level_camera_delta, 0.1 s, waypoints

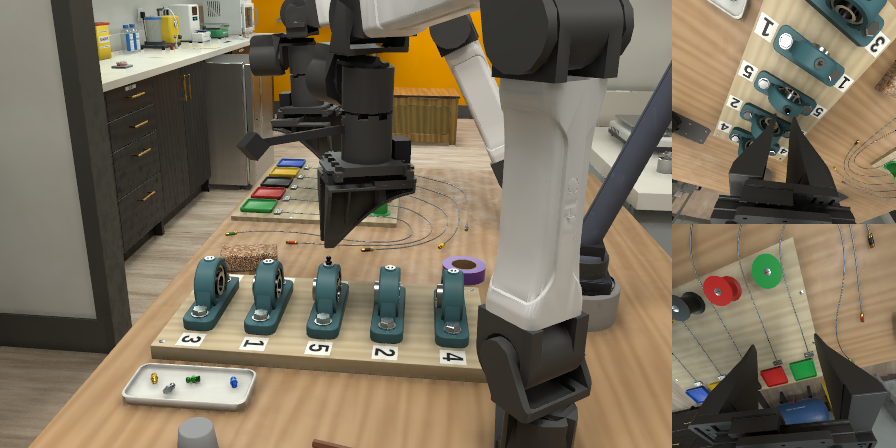R -2 280 1124, 5 100 -2, -25 -1 -97, 75. L -9 270 699, -1 100 0, -21 0 98, 20. Camera 386, 0 34 94, 100 0 0

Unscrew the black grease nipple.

L501501502500504500500
